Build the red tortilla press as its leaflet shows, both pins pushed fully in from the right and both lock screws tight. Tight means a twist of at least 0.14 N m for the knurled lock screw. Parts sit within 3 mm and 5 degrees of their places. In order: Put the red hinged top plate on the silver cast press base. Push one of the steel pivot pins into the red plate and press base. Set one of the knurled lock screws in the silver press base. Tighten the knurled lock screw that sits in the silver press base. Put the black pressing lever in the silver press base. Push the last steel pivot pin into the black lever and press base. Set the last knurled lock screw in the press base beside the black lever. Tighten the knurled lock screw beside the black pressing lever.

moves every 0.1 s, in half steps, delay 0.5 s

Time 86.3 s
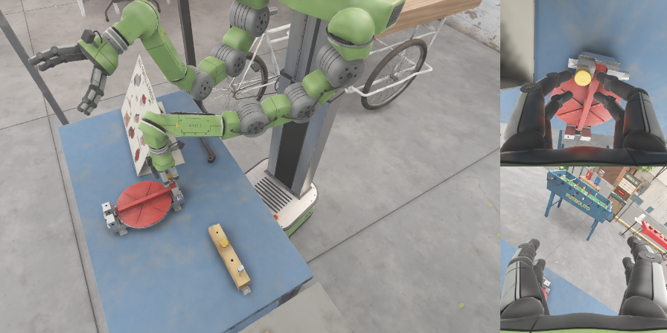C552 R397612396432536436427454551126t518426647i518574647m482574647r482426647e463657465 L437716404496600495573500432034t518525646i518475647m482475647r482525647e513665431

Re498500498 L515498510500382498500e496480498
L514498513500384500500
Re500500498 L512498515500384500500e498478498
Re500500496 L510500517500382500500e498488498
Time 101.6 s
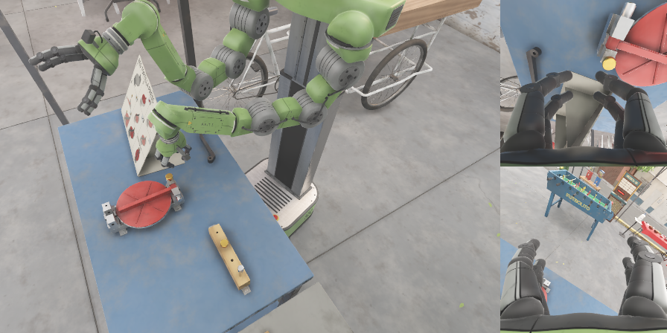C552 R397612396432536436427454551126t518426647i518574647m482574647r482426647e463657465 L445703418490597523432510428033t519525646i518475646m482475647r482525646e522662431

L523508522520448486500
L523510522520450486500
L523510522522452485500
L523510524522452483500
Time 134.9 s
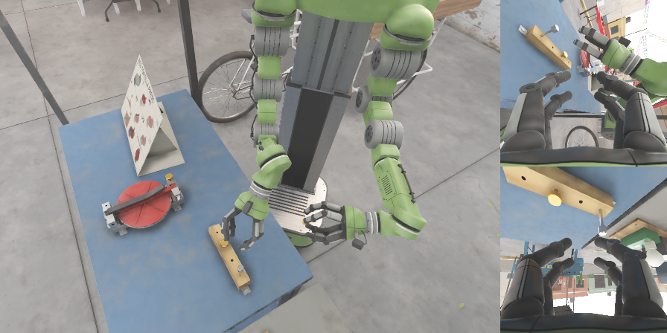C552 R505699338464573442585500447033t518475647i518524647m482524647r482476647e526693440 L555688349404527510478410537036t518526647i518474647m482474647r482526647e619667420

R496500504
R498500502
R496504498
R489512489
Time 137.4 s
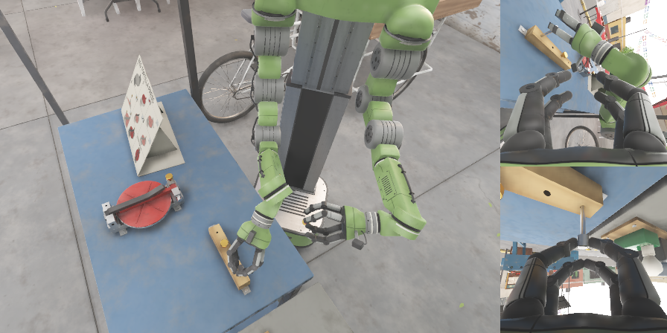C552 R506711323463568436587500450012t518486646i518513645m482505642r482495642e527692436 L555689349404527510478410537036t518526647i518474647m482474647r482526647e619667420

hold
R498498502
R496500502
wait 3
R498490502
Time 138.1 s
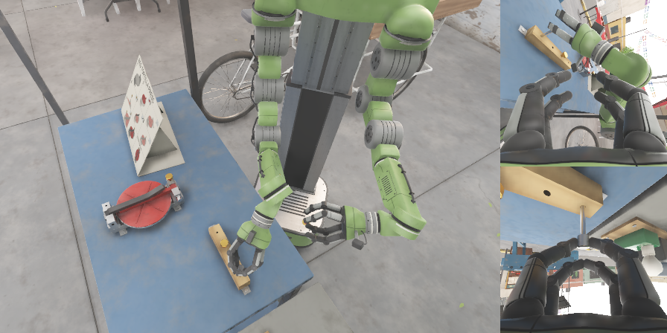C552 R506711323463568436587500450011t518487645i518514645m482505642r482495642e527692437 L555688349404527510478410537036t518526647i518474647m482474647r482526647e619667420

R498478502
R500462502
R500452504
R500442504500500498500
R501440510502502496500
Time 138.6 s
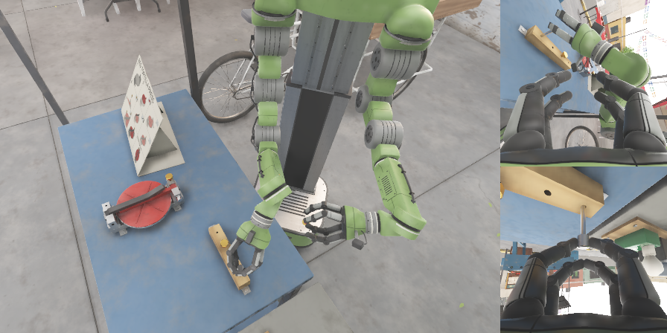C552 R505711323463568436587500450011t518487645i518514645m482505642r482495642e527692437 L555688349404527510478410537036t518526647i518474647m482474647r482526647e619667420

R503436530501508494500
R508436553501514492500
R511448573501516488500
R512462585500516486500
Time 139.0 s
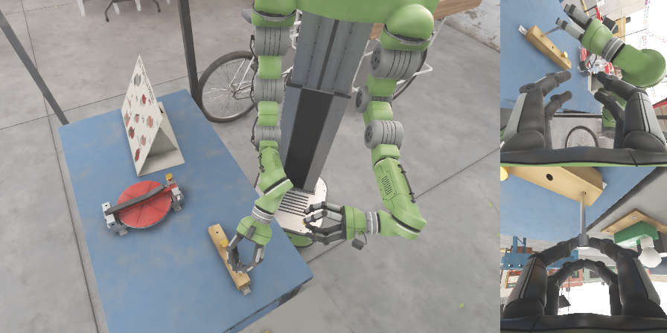C552 R505705323463568436587500450011t518487645i518514645m482505642r482495642e527691435 L555689349404527510478410537036t518526647i518474647m482474647r482526647e619667420

R513476591502516486500
R515482591502516484500
R515486591500516484500
R512490589500516484500
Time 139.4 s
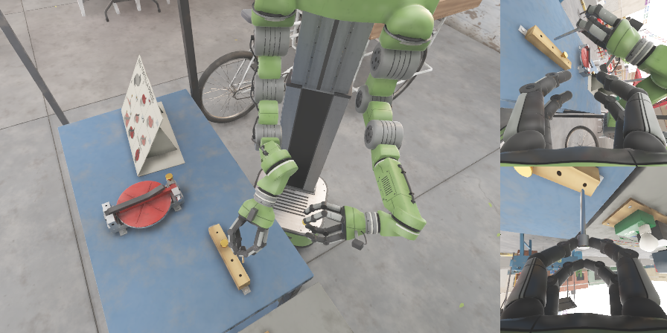C552 R507690331463570439583495445011t518487645i518514645m482505642r482495642e528688433 L555689349404527510478410537036t518526647i518474647m482474647r482526647e619667420

R510494571500514486500
R508496549501510490500
R503498526
R499500510502502498500
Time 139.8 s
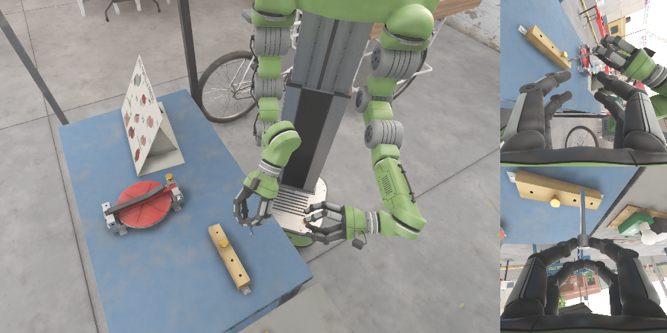C552 R510684350465574442575486436011t518487645i518514645m482505642r482495642e528691441 L555688349404527510478410537036t518526647i518474647m482474647r482526647e619667420

hold
hold
B500500501
B502500509
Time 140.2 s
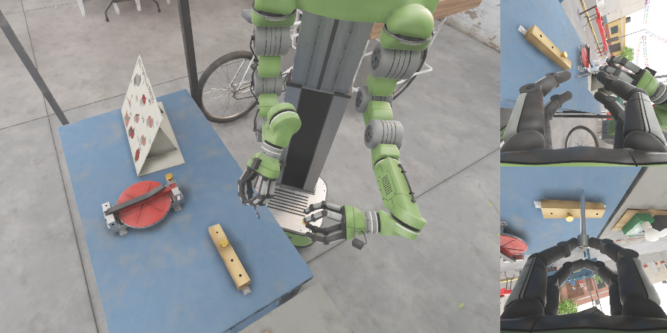C552 R512683364467576444568479430011t518487645i518514645m482505642r482495642e529694449 L555688349404527510478410537036t518526647i518474647m482474647r482526647e619667420

B505500524
B508501540
B510501552
B512501561
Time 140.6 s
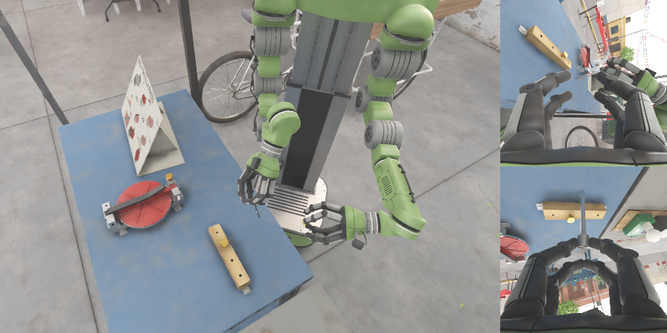C552 R512684364467577445568479430011t518487645i518514645m482505642r482495642e529693449 L555689349404527510478410537036t518526647i518474647m482474647r482526647e619667420

B514502567
B514502568
B512501563
B510501554
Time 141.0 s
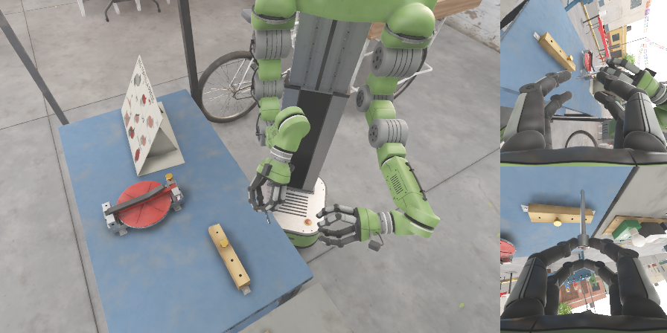C552 R523683357472577442574479436011t518487645i518514645m482505642r482495642e531693444 L567688345404528502475410535036t518526647i518474647m482474647r482526647e624667421

B508501542
B505500527
B502500512
R496498502 B503497511
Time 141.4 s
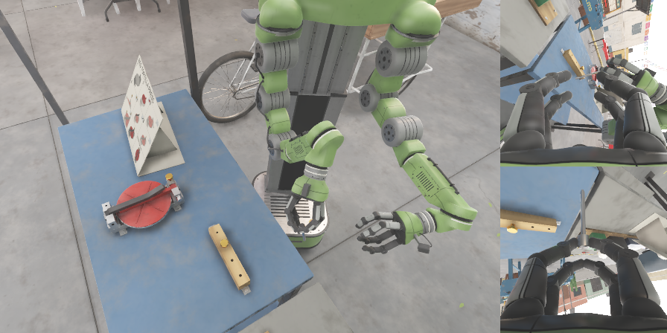C552 R551684342484577438585479452011t518487645i518514645m482505642r482495642e541693430 L596689340405527482468410529036t518526647i518474647m482474647r482526647e636667425

B506492524
B510487540
B514483553
B517480562
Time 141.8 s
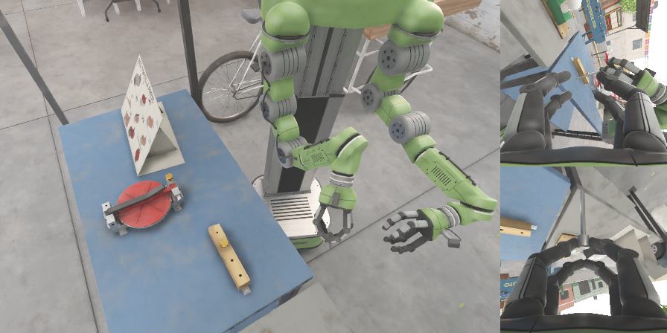C552 R567684337491577437590479462011t518487645i518514645m482505642r482495642e549693422 L613689340408527472465410526036t518526647i518474647m482474647r482526647e643667430

B518479567
B518480567
B516481562
B514484553
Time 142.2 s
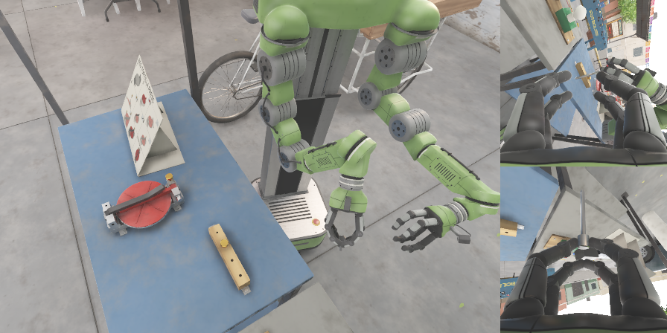C552 R576683333497577436593479470011t518487645i518514645m482505642r482495642e551693417 L621688340411527464463410523036t518526647i518474647m482474647r482526647e644667432

B510488540
B506492525
hold
hold
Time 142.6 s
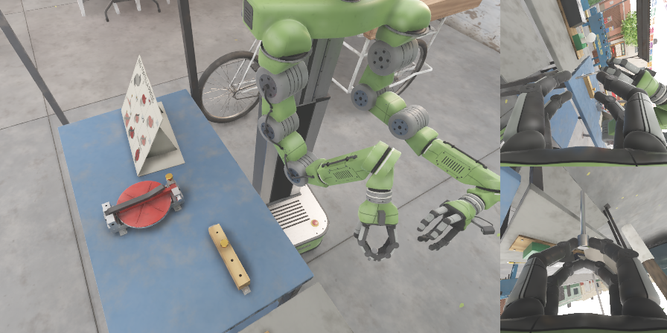C552 R598684326510577437597479489011t518487645i518514645m482505642r482495642e556693403 L641689341420528447459410514036t518526647i518474647m482474647r482526647e645667437

R497478494496500500500 B500500500
R494456483492502501500
R486432465488504501500
R479414454486506504500
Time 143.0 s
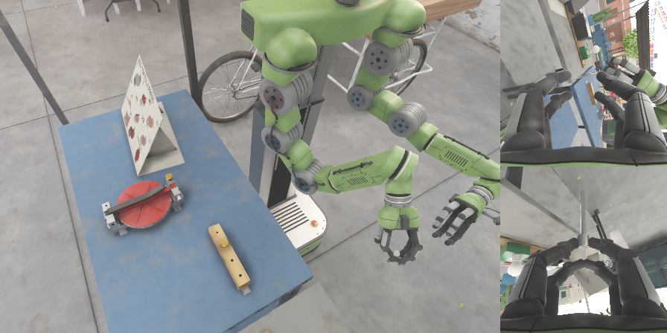C552 R610684324516577438598479499011t518487645i518514645m482505642r482495642e561693396 L651689344426527439458410510036t518526647i518474647m482474647r482526647e645667440

R468406451485508506500
R460406454483510506500
R450408455483512506500
R443412458485512508500
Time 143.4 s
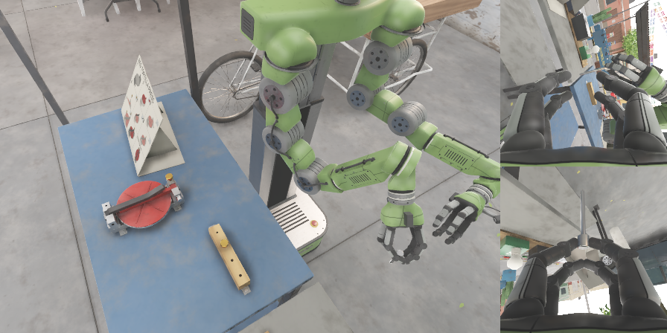C552 R610677322515575435598479499011t518487645i518514645m482505642r482495642e563692394 L651688345426527439458410510036t518526647i518474647m482474647r482526647e645667440

R435418461485514508500
R429422462487518510500
R423428465489520511500
R416434470491520511500
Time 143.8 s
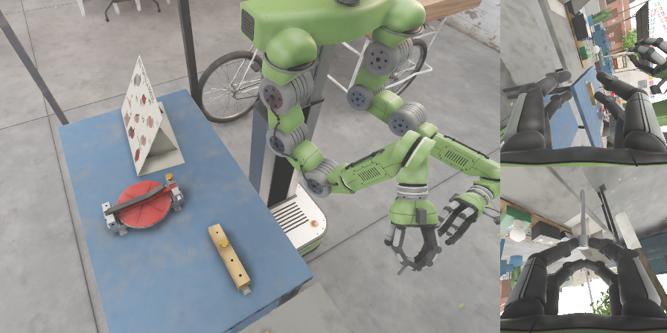C552 R602657310508567426598483495011t518487645i518514645m482505642r482495642e568682386 L651689345426527439458410510036t518526647i518474647m482474647r482526647e645667440

R409442476493522513500
R403450479498524514500
R397462482502526514500
R394474486504526516500
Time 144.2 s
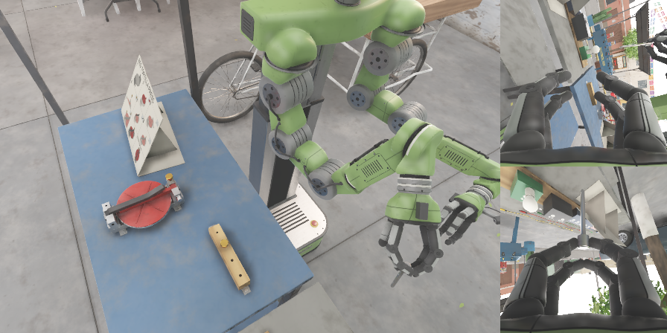C552 R590641302496560420598488487011t518487645i518514645m482505642r482495642e569672378 L651688345426527439458410510036t518526647i518474647m482474647r482526647e645667440

R392488490508526517500
R391500495512526517500
R393514500516524516500
R396526504520522516500
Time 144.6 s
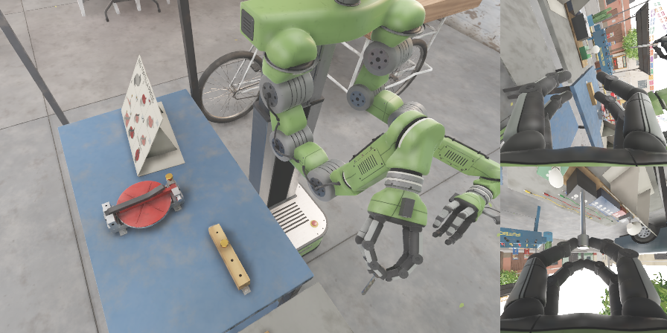C552 R570629295478556420596497471011t518487645i518514645m482505642r482495642e566664371 L651688345426527439458410510036t518526647i518474647m482474647r482526647e645667440

R398538508524520517500
R402548509528518517500
R409558513532516512500
R411564516533514510500
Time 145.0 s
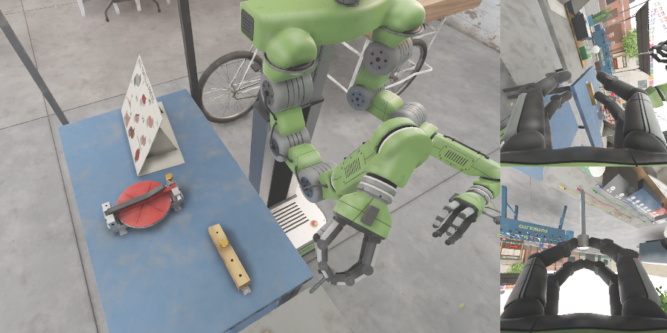C552 R542626293454557432587512452011t518487645i518514645m482505642r482495642e558660366 L651689345426527439458410510036t518526647i518474647m482474647r482526647e645667440

R416568520535512510500
R422574523537508508500
R429578526539504506500
R431578528541502503500
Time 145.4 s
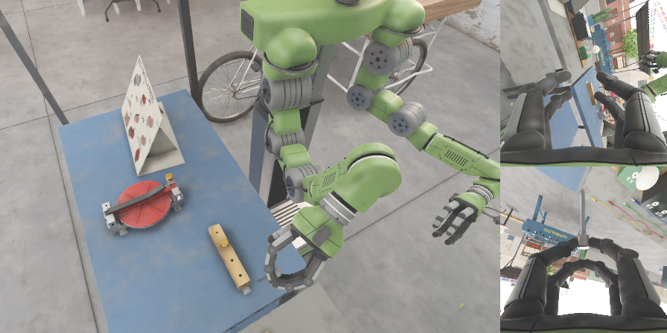C552 R520636295438562451577533445011t518487645i518514645m482505642r482495642e549661366 L651688345426527439458410510036t518526647i518474647m482474647r482526647e645667440

R433580530542500499500e468508518 Le502502498
R435584532542496497500
R437584533544494495500
R439586533545492491500
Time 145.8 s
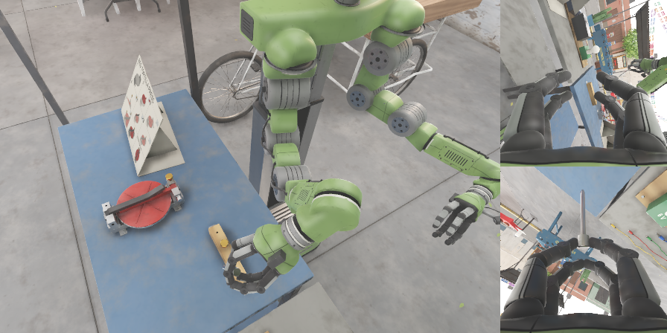C552 R502652299432568474570552451011t518487645i518514645m482505642r482495642e540664368 L651688345426527439458410510036t518526647i518474647m482474647r482526647e645667440

R439584533545488489500
R437584533547484486500
R433580532546482483500
R427576529546480479500
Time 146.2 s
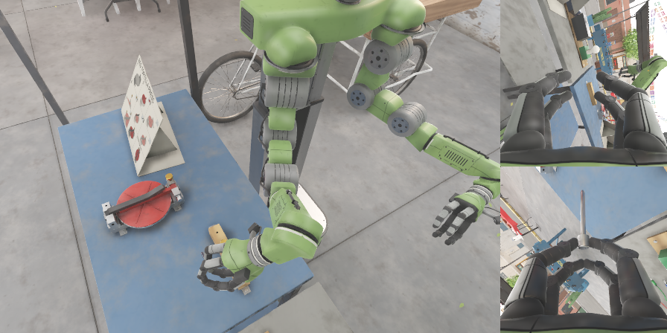C552 R487671306432573496571564471011t518487645i518514645m482505642r482495642e532668372 L651688345426527439458410510036t518526647i518474647m482474647r482526647e645667440

R416566524542478479500i500463478
R407556517538476481500
R401544512535478486500e448486472 Le502502498
R396534510529482491500
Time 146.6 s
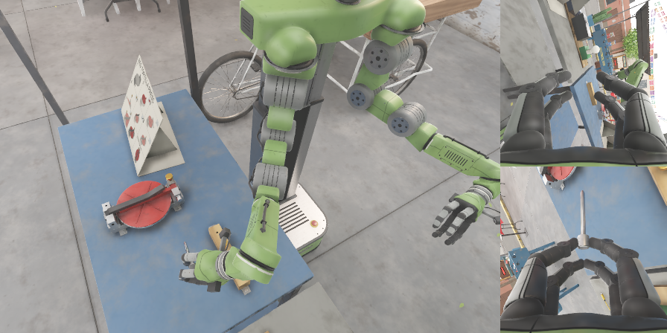C552 R473690314439577517579562502011t518487645i518514645m482505642r482495642e526671373 L651688345426528439458410510036t518526647i518474647m482474647r482526647e645667440

R395528514522486495500
R396528520518490500500
R403538527513494505500
R411548535511496509500
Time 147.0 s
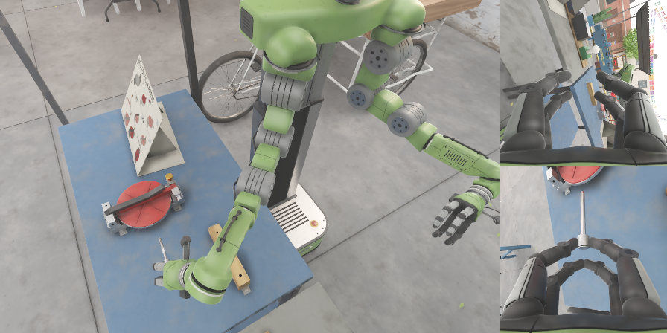C552 R454705318447578534584543533011t518487645i518514646m482505642r482495642e516671369 L651688345426528439458410510036t518526647i518474647m482474647r482526647e645667440

R424560543509498509500
R439564549505500509500
R459554545503500508500
R476536533501500506500
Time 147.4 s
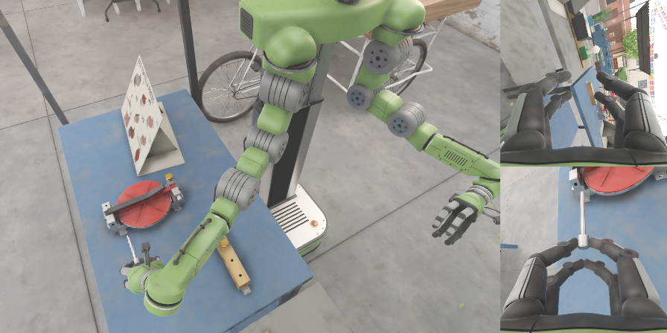C552 R431713322447573544582532546011t518487645i518514646m482505642r482495642e503667363 L651688344426528439458410510036t518526647i518474647m482474647r482526647e645668440

R490516517
R499502506
R502496502500500502500
hold
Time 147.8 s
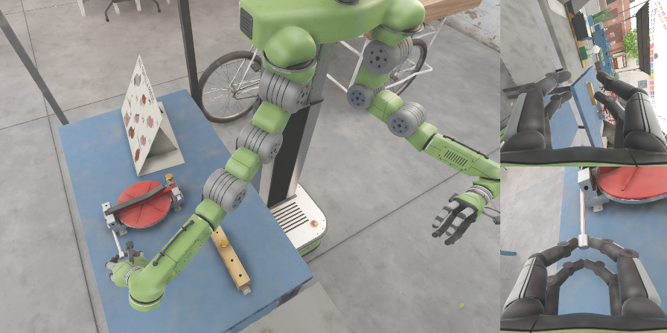C552 R417725331444567549581532549011t518487645i518514646m482505642r482495642e495669363 L651688344426528439458410510036t518526647i518474647m482474647r482526647e645668440

R500498502
hold
hold
R501494508496498498500
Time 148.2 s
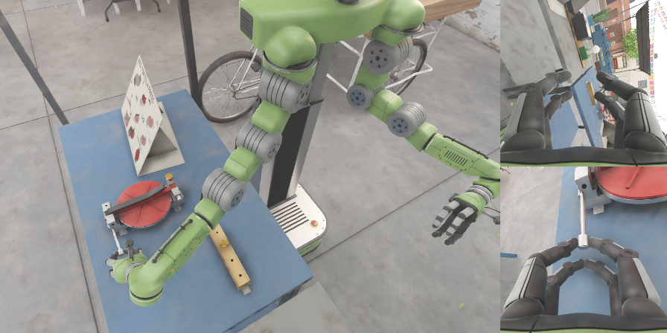C552 R413730335442565549580534549011t518487645i518514646m482505642r482495642e494671365 L651688345426528439458410510036t518526647i518474647m482474647r482526647e645668440

R501494512494498497500
R499494512
R499494508498500498500
hold
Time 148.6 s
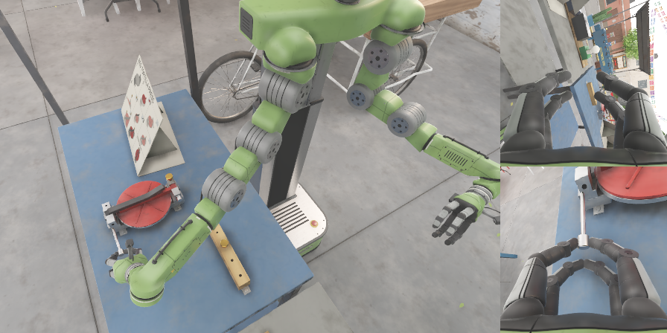C552 R413730335442565550580534549011t518487645i518514646m482505642r482495642e494671365 L651688344426528439458410510036t518526647i518474647m482474647r482526647e645668440

hold
hold
hold
hold
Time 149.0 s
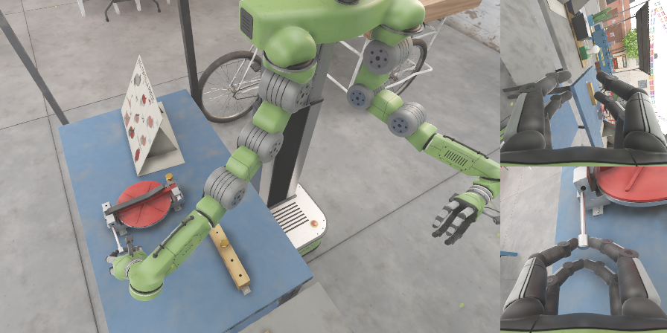C552 R413730337443567547580534549011t518487645i518514646m482505642r482495642e495674368 L651688345426528439458410510036t518526647i518474647m482474647r482526647e645668440

R502498504
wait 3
R500498504500502502500
R499498506
R499496506502502502500
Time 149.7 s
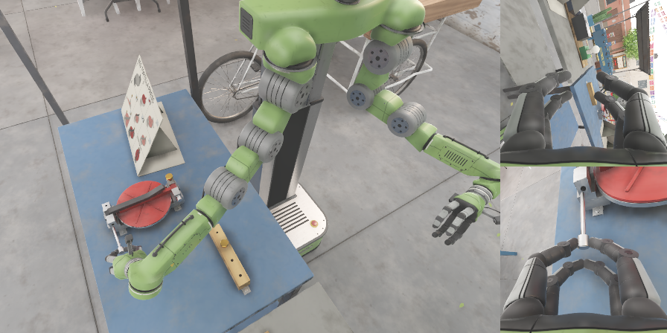C552 R413730337443568547581534548011t518487645i518514646m482505642r482495642e495674368 L651688345426528439458410510036t518526647i518474647m482474647r482526647e645668440

R497496508
hold
R499498508
R497496508
R497498508
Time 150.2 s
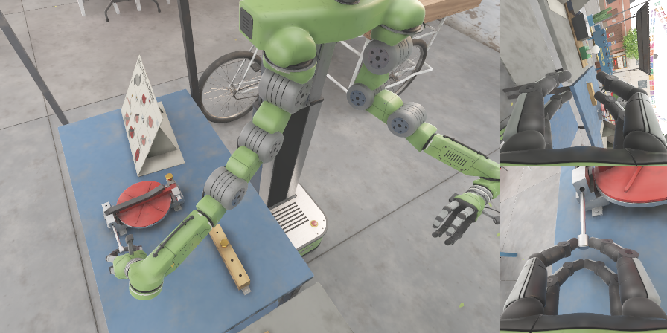C552 R413730337443567547581535548011t518487645i518514646m482505642r482495642e495674368 L651688344426528439458410510036t518526647i518474647m482474647r482526647e645668440

hold
hold
hold
R497496510e501516508 Le500508498
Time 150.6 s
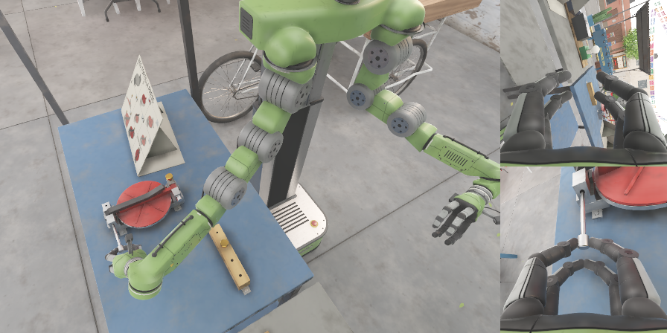C552 R412730338443567548581534548011t518487645i518514646m482505642r482495642e494674369 L651688344426528439458410510036t518526647i518474647m482474647r482526647e645668440

R492496519e502520514
R489498527e498516516
R485496528e498508516
R485500528e498506514
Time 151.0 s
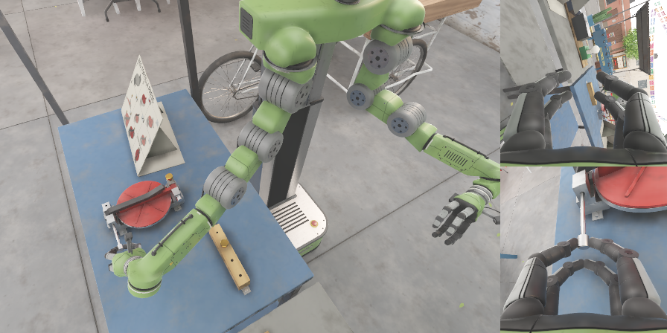C552 R412730339443567548581534548011t518487645i518514646m482505642r482495642e494674369 L651688345426528439458410510036t518526647i518474647m482474647r482526647e645668440

R487498526e497506512
R489498523e497506512
R489498523e497506512
R489498523e497506512
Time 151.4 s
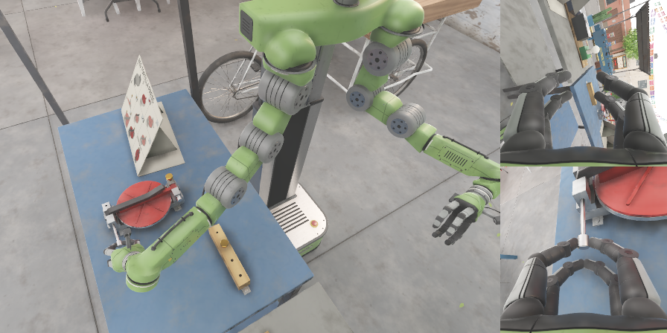C552 R410729342443567548581535548011t518487645i518514646m482505642r482495642e494677372 L651688344426528439458410510036t518526647i518474647m482474647r482526647e645669440

R487498526e497504512
R485498528e496504515
R485498528e498504514
R487498528
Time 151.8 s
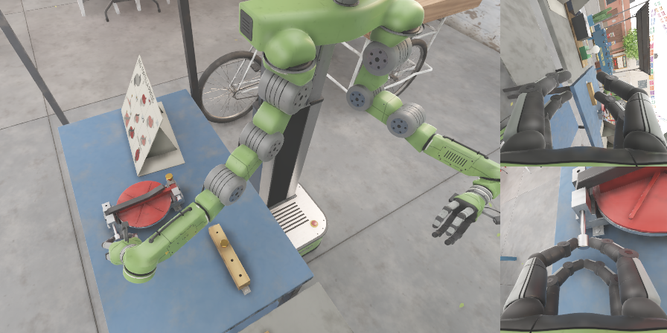C552 R407730348443567548581534548011t518487645i518514646m482505642r482495642e494679375 L651688344426528439458410510036t518526647i518474647m482474647r482526647e645669440

R489498523
R492498517
R495498513
R497498508
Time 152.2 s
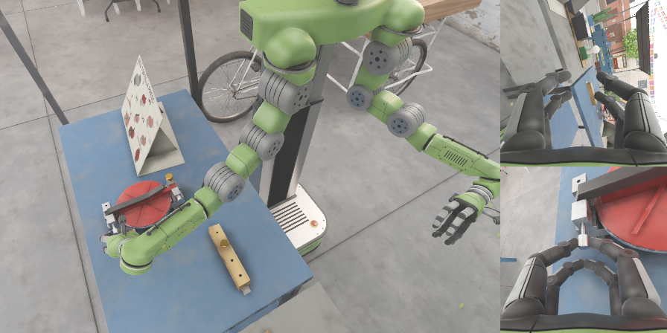C552 R404730353443567548581534548011t518487645i518514646m482505642r482495642e493680378 L651688345426528439458410510036t518526647i518474647m482474647r482526647e645668440

hold
hold
hold
Rt500515493i500480491m500485492r500515492
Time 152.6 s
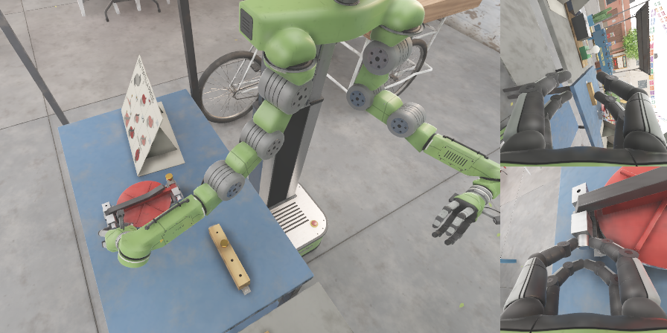C552 R401730357443567548581534548011t518487645i518514646m482505642r482495642e493681380 L651688345426528439458410510036t518526647i518474647m482474647r482526647e645668440

Rt500499500i500499500m500499500r500501500
Ri500501500m500501500r500499500
Rt500499500i500502500m500501500r500499500
Rt500499499i500502500m500501499r500499499
Rt500498500i500503501m500502500r500498500
Rt500491500i500511502m500512502r500488502
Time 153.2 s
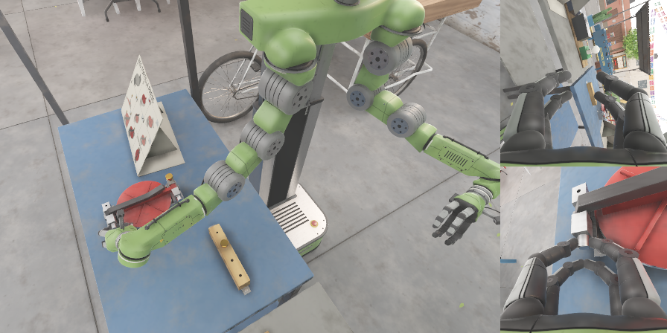C552 R401730357443567548581534548011t518487645i518514646m482505642r482495642e493681380 L651689344426528439458410510036t518526647i518474647m482474647r482526647e645668440

Rt500489501i500515502m500515503r500485503
R499498508t500493501i500517503m500514503r500486503
Ri500508501m500509502r500491502
Rt500501500i500507501m500505501r500495501
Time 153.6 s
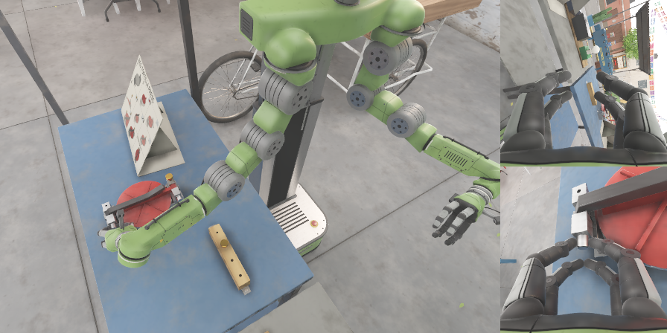C552 R401730357443567548581534548015t518483646i518515645m482507643r482493643e492681380 L651689344426528439458410510036t518526647i518474647m482474647r482526647e645668440

Ri500507501
Ri500508502
Rm500501500r500499500
R504500502498500500500i500508502
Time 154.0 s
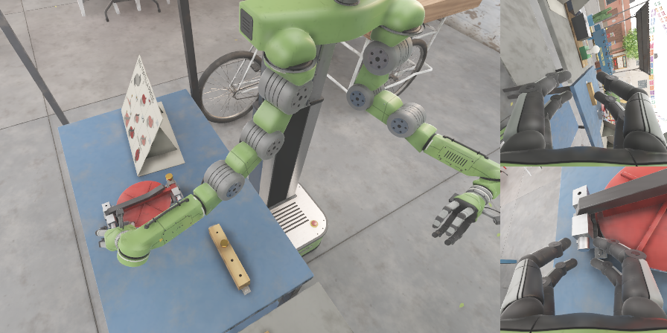C552 R401729358443566548581535548034t518473646i518523646m482521646r482479646e492681381 L651688345426528439458410510036t518526647i518474647m482474647r482526647e645668440

R511494495i500508502
R520484486
R527474477
R534464468496500500500i500498500
R544454461490498499500i500495499
